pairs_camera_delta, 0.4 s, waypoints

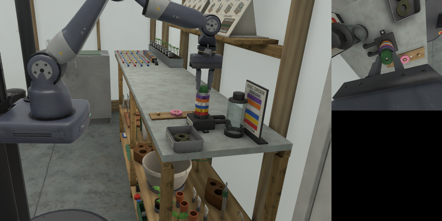R 143 -91 1041, -4 94 35, -98 2 -18, 32. Base. Camera 434, 4 -94 -35

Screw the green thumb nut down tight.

position x=+0 y=+0 z=+0 rotation rx=-2.3 ry=+49.8 rz=+18.0 grip=-32 | base forward=+0 left=+0 turn_left=+0.0
